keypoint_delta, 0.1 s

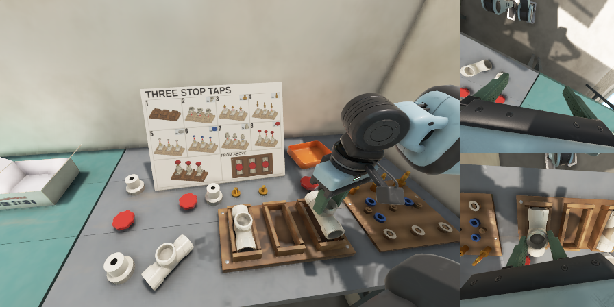R 218 346 252, 0 100 -1, -92 0 -38, 39. L -320 250 12, 0 100 0, -93 0 -37, 110. Base. Camera 1246, 0 62 78, 100 0 0

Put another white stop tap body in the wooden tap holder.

R500512500464499485537499515 L500500500 B500500500
